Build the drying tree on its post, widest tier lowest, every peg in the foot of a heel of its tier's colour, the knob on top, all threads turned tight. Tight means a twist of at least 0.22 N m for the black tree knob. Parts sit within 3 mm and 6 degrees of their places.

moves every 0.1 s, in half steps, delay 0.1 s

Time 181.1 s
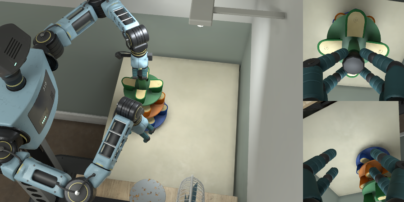C558 R476821419509599515413500550055t519464631i519536631m481536631r481464631e432793350 L477809479500600500505500600016t519516629i519485629m481483629r481517629e436772541

L496500500500526500500t500489495i500521491m500522491r500479491
L496500500500552500500t500478488i500535479m500536479r500465480
L496500500500588500500t500479489i500533479m500535478r500466479
L496498500500616500500t499480489i500534477m500536476r500464476e502500498
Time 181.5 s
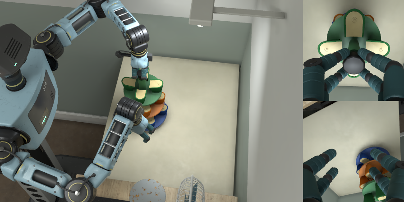C558 R476821419509599515413500550055t519464631i519536631m481536631r481464631e432793350 L477809479500600500515500599010t519513628i519487629m481486630r481515629e436772541

L496498500500634500500m500535476
L496498500500644500500t499481490
L498498500500648500500i500533477r500464475
L498498500500648500500m500534476
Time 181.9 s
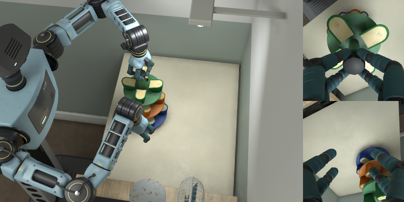C558 R476821419509599515413500550055t519464631i519536631m481536631r481464631e432792350 L477809479500600500572500569008t520512628i519488629m481487629r481515629e436773541

L498498500500648500500
L498498500500648500500e502500498
L498498500500650500500
L496498498500650500500
